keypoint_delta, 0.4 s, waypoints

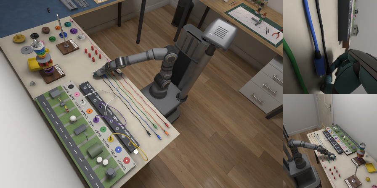R -178 986 775, -44 75 50, -76 -1 -65, 2, tips 14 28 89, 15 50 90, 6 37 58. Base. Camera 987, 11 84 53, 99 -13 0

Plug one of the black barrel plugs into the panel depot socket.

R500492500497502496504502502t501505498i501494498m500500496 B500500500
